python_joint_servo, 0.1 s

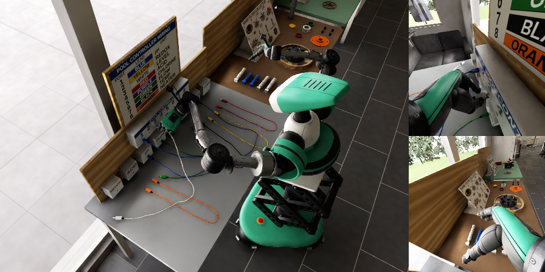R joints 149 86 -111 133 -128 103 -42, 494 -399 264, 70 1 -71, 1 -100 0, 96, tips 15 -12 123, 21 106 124, 4 106 125, -13 107 122, -28 104 102. L joints 127 42 -106 89 -119 100 -37, 657 294 213, 52 3 -85, 4 -100 -1, 2, tips 16 -34 124, 16 -58 125, 7 -45 64, -11 -43 56, -22 -41 51. Torso joints 160. Base. Camera -14 975 1353, 32 -52 -79, -85 -53 0
right.servo_j([2.601, 1.508, -1.939, 2.313, -2.240, 1.794, -0.726])
right.gripper.move(0.096)
right.move_thumb(0.015, -0.012, 0.123)
right.move_index(0.021, 0.106, 0.124)
right.move_middle(0.004, 0.106, 0.125)
right.move_ring(-0.013, 0.107, 0.122)
right.move_little(-0.028, 0.104, 0.102)
left.servo_j([2.223, 0.732, -1.841, 1.556, -2.080, 1.751, -0.643])
left.gripper.move(0.002)
left.move_thumb(0.016, -0.034, 0.124)
left.move_index(0.016, -0.058, 0.125)
left.move_middle(0.007, -0.045, 0.064)
left.move_ring(-0.011, -0.043, 0.056)
left.move_little(-0.022, -0.041, 0.051)
torso.move(0.160)
base.move(0.000, 0.000, 0.000)

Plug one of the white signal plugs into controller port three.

right.servo_j([2.599, 1.505, -1.940, 2.309, -2.240, 1.791, -0.725])
left.servo_j([2.210, 0.699, -1.842, 1.504, -2.080, 1.748, -0.643])
left.gripper.move(0.000)
left.move_thumb(0.021, -0.069, 0.106)
left.move_index(0.023, -0.024, 0.105)
left.move_middle(0.006, -0.045, 0.064)
left.move_ring(-0.010, -0.043, 0.056)
left.move_little(-0.022, -0.042, 0.051)
